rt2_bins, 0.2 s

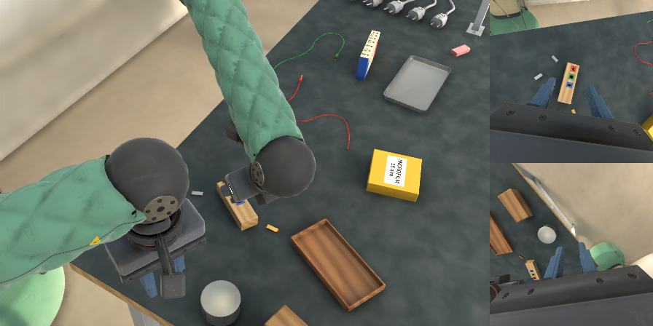R 892 -102 201, -2 0 -100, -50 -87 1, 28. L 876 173 103, -48 36 -80, 56 83 3, 59. Camera 1133 -368 811, -29 61 -74, 90 44 2

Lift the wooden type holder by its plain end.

0 129 132 126 128 129 182 191 136 123 109 129 138 122 117
